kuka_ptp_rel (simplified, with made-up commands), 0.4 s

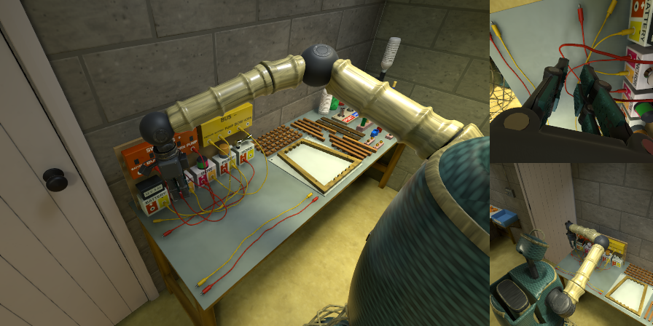R joints 108 -5 74 81 -68 -82 12, 666 291 201, -3 -9 -100, 93 -37 0, 20. Torso joints 621. Camera 99 458 762, 63 -46 -63, -59 -81 1

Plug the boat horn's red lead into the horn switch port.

PTP_REL {A1 -5.74, A2 -9.36, A3 -0.66, A4 -11.96, A5 -4.32, A6 0.22, A7 -22.64}
